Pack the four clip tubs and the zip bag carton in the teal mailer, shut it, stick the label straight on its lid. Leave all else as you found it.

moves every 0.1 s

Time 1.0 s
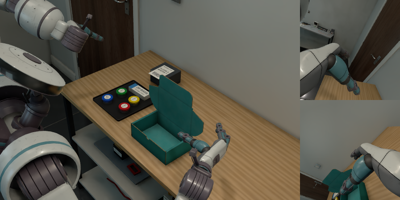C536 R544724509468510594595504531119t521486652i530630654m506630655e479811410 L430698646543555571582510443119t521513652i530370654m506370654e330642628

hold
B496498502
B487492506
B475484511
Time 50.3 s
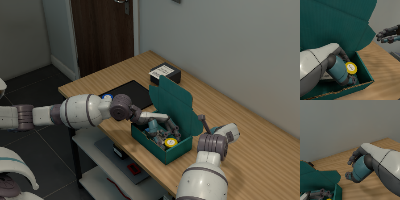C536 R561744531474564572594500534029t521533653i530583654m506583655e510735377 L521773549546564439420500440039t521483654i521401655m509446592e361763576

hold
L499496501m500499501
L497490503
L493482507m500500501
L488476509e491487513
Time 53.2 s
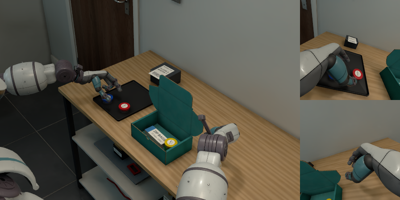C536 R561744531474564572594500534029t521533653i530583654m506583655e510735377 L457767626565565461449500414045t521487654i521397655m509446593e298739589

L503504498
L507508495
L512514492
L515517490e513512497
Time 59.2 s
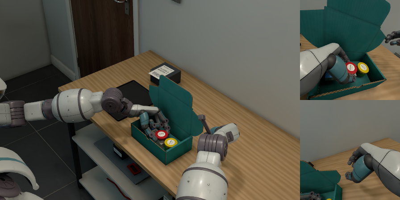C536 R561744531474564572594500534029t521533653i530583654m506583655e510735377 L512773561547565441422500437030t522476653i522408655m509445578e351761580

L500501500t500501500i500499500
hold
Lt500501500i500499500
Lt500501500
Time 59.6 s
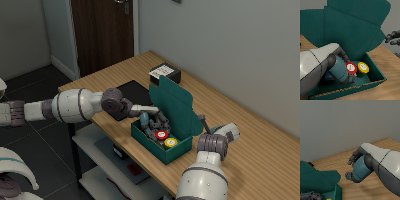C536 R561744531474564572594500534029t521533653i530583654m506583655e510735377 L512773561548565441422500437032t522478654i521406655m509445578e351761580

Lt500503500i500497500
Lt500506500i500494500m500501504
Lt500505500i500495500m500500507
Li500498500m500500507
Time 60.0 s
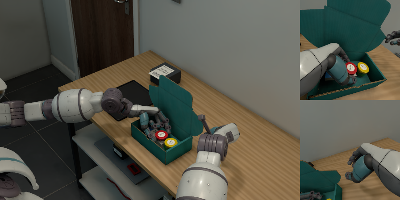C536 R561744531474564572594500534029t521533653i530583654m506583655e510735377 L512773561548565441422500437040t521483654i521400655m509445583e351761580

Lm500500508
Lm500500507
Lm500501506
hold
hold
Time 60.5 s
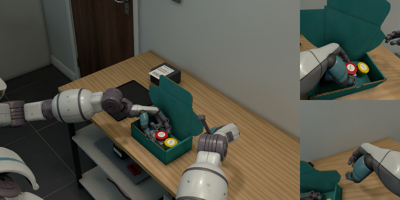C536 R561744531474564572594500534029t521533653i530583654m506583655e510735377 L512773561548565441422500437040t522484654i521401655m509446592e351761580

L499496501e499495504
L498489502t500499500
L494479504
L490472505
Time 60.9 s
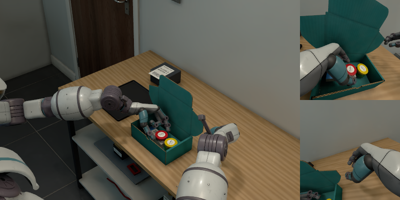C536 R561744531474564572594500534029t521533653i530583654m506583655e510735377 L511769562548565441422500437039t522483654i521401655m509446592e350759582

L483468507
L477468511t500502500i500498500
L470475519501498501500t500504500i500496500
L466485528501496502500e467482513
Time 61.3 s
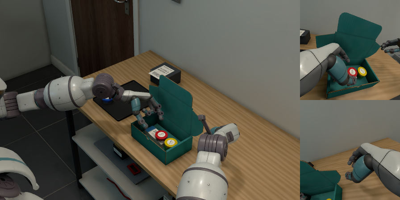C536 R561744531474564572594500534029t521533653i530583654m506583655e510735377 L502757567548566442423500436042t522485654i521399655m509446592e343754587

L463493535501495503500
L462496538502494504500
L461499538502493505500
L462499539503491505500
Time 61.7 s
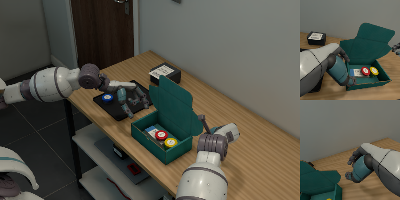C536 R561744531474564572594500534029t521533653i530583654m506583655e510735377 L486755582550570449430498429045t521487654i521397655m509446592e327747591

L464502540503489507500e469482507
L466503540504486509500e474482506
L466504540505484510500e478483505
L466504540506484510500
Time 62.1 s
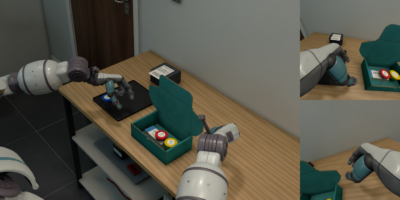C536 R561744531474564572594500534029t521533653i530583654m506583655e510735377 L473756598550577460442495418045t521487654i521397655m509446592e315740593

L467504540505484509500
L467504541505484509500
L467505540505484510500
L467504540506483510500e491488503
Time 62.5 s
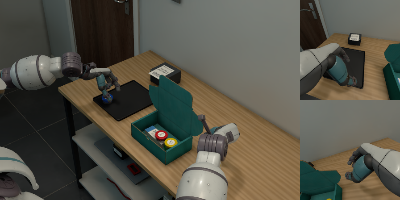C536 R561744531474564572594500534029t521533653i530583654m506583655e510735377 L457759617546586479466495406045t522487654i521397655m509446592e308735594

L468504540506483510500e494488504
L470504539505485510500e496490503
L477504530504488508500e499494502
L484503521503491505500
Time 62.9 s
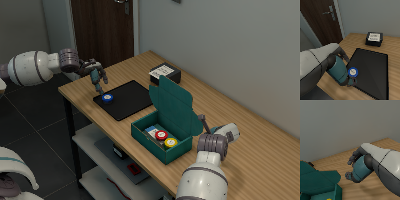C536 R561744531474564572594500534029t521533653i530583654m506583655e510735377 L444761633538592494487499401045t522487654i521397655m509446592e306731595

L492503510502495503500
hold
hold
hold
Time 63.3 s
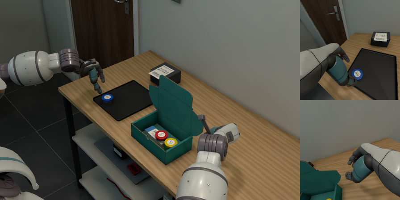C536 R561744531474564572594500534029t521533653i530583654m506583655e510735377 L442761636536593497491500400045t522487654i521397655m509446592e306731595

L502505500
L504510499
L506518498
L508523497
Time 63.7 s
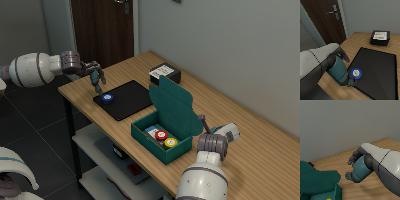C536 R561744531474564572594500534029t521533653i530583654m506583655e510735377 L444765636536593497491500400045t522487654i521397655m509446592e307733594

L509526497
L508523498
L507520499
L506517499
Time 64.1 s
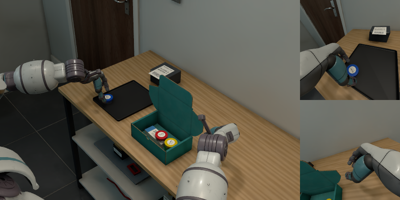C536 R561744531474564572594500534029t521533653i530583654m506583655e510735377 L447775635536593497491500400045t522487654i521397655m509446592e310738593

L505513499
L503509500e502501500
hold
hold
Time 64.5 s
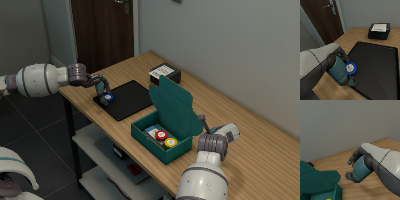C536 R561744531474564572594500534029t521533653i530583654m506583655e510735377 L449779635536593497491500400045t522487654i521397655m509446592e311739592

hold
Lt500496500i500503500
Lt500493500i500506500
Lt500490500i500509500
Lt500489500i501511500
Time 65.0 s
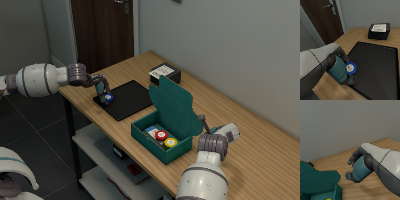C536 R561744531474564572594500534029t521533653i530583654m506583655e510735377 L449779635536593497491500400033t522479654i521404655m509446592e311739592

Lt500500499i500503500
Lt500498499i500504499m500500499
Lt500494499i500507499m500500497
Lt501491499i501508499m500501496
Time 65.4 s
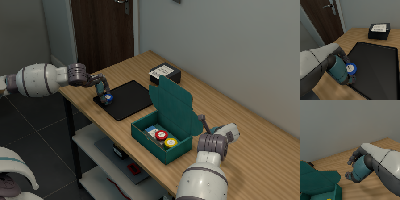C536 R561744531474564572594500534029t521533653i530583654m506583655e510735377 L449779635536593497491500400030t521478653i522408654m509446591e311739592

Lm500500496
Lt501490499i501509499m500500496
Lm500500496
Lm500500496
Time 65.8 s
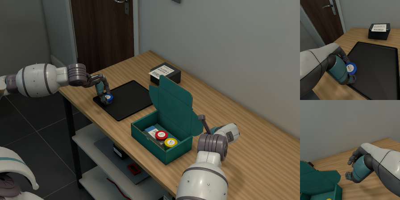C536 R561744531474564572594500534029t521533653i530583654m506583655e510735377 L449779635536593497491500400029t522477653i522408655m509446585e311739592

Lm500500496
L500497500
L500491500m500500496
L502482498500501500500
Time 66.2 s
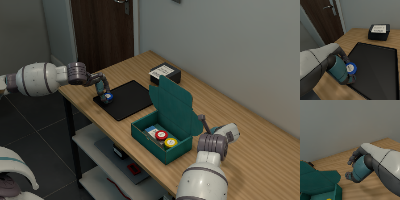C536 R561744531474564572594500534029t521533653i530583654m506583655e510735377 L449777635536593497491500400029t522477653i522408655m509446582e311739593

L505475494500504500500
L510471487500508500500m500498499
L516472478500513500500
L522476470499517500500e510493505
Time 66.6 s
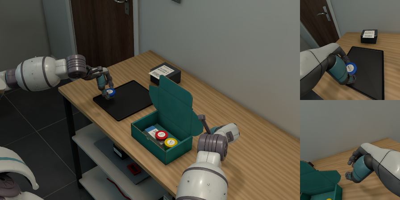C536 R561744531474564572594500534029t521533653i530583654m506583655e510735377 L454765627535593492477500403030t522477653i522408655m509444579e313736594

L525480466499518500500e513494505
L528484463499519500500e516497504
L530488459500520500500e520503502
L531492458500520500500e523505501
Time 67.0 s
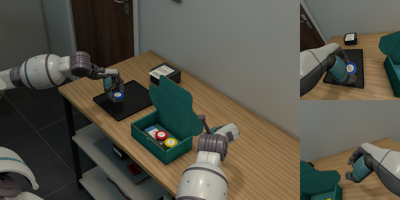C536 R561744531474564572594500534029t521533653i530583654m506583655e510735377 L465759611531593483451500413030t522477653i522408655m509444579e320735596

L531494457499519500500e525504501
L532494457499519500500e527503501
L533494456499519499500e529504500
L534495458499519499500
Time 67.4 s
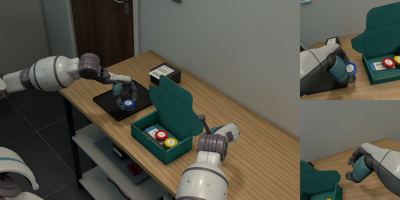C536 R561744531474564572594500534029t521533653i530583654m506583655e510735377 L478756592526593475430500429030t522477653i522408655m509444579e331737596

L535497459499517500500
L537498461500514500500
L539500463500512500500
L535501468500509500500e537503494
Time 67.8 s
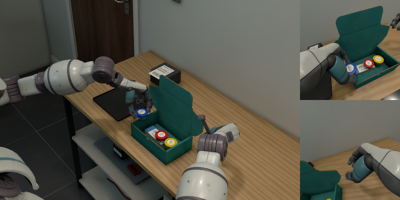C536 R561744531474564572594500534029t521533653i530583654m506583655e510735377 L493756576519593470417500445030t522477653i522408655m509444579e348739594

L527501477499506499500
L516500487499504499500
L506500495
hold
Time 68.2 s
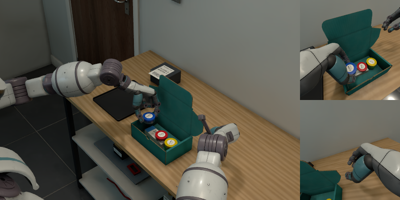C536 R561744531474564572594500534029t521533653i530583654m506583655e510735377 L499756571518593469414500449030t522477653i522408655m509444579e356740592

hold
hold
L501505501
L502510502
